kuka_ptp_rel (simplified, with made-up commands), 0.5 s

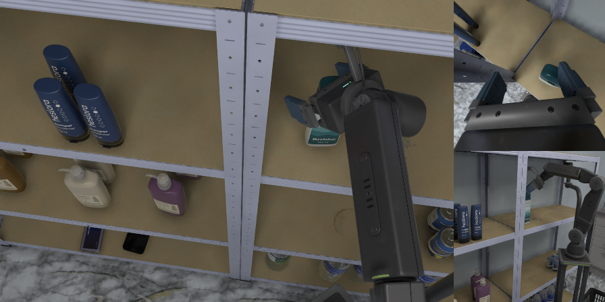R joints 31 -17 102 29 56 -41, 327 -164 1273, 74 2 -67, 3 -100 1, 94. Camera 26 203 2036, 35 -22 -91, -56 -83 -2

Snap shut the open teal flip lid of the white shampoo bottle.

PTP_REL {A1 -0.63, A2 0.00, A3 8.68, A4 2.99, A5 -7.77, A6 -4.86}
